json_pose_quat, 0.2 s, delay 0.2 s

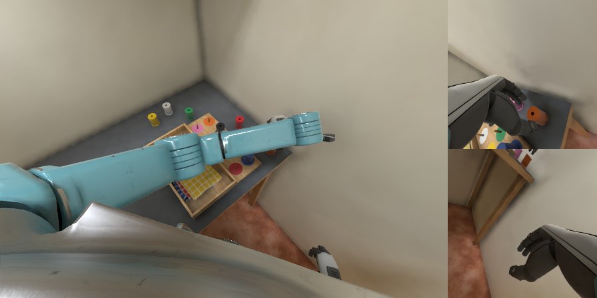R 201 -268 663, 10 0 -100, 100 0 10, 34, tips 15 22 125, 21 71 125, 4 71 126. L 519 -56 856, 0 0 -100, -91 -42 0, 49, tips 15 -14 124, 22 -79 126, 4 -79 126. Base. Camera 128 19 1365, 51 15 -85, 27 -96 0
{"right": {"position": [0.201, -0.268, 0.663], "rotation": [0.036, 0.707, 0.705, 0.033], "gripper": 0.034, "thumb": [0.015, 0.022, 0.125], "index": [0.021, 0.071, 0.125], "middle": [0.004, 0.071, 0.126]}, "left": {"position": [0.519, -0.056, 0.856], "rotation": [0.000, 0.842, -0.540, -0.002], "gripper": 0.049, "thumb": [0.015, -0.014, 0.124], "index": [0.022, -0.079, 0.126], "middle": [0.004, -0.079, 0.126]}, "base": [0.000, 0.000, 0.000]}

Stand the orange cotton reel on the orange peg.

{"right": {"thumb": [0.016, 0.022, 0.125], "middle": [0.004, 0.071, 0.125]}, "left": {"position": [0.520, -0.057, 0.834], "gripper": 0.050, "thumb": [0.015, -0.015, 0.124], "index": [0.022, -0.078, 0.126]}}
